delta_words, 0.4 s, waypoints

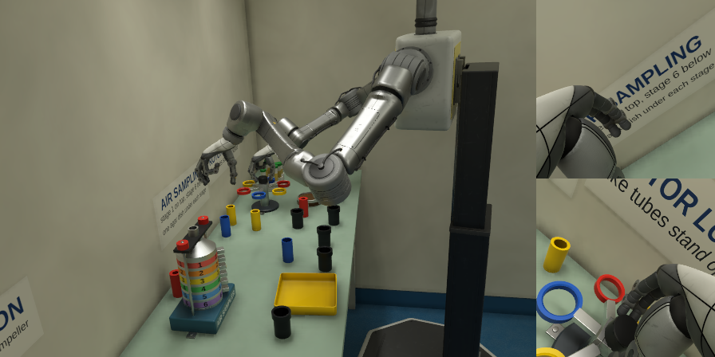R -69 635 1796, 0 100 1, -99 0 12, 43, tips 14 21 134, 26 80 135, 7 80 135, -11 44 72. L -189 467 1337, 0 100 0, 98 0 -21, 72, tips 11 -7 134, 26 -95 135, 7 -95 135, -11 -43 71. Base. Camera 1589, -3 33 94, 100 8 0

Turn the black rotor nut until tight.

R left 2 up 2 away 2 tipnear 1 ccw 40 open 1t500500500m500500500r500500499 L right 0 tipaway 0 open 1t500500500i500500500m500500500r500499500 B500499500
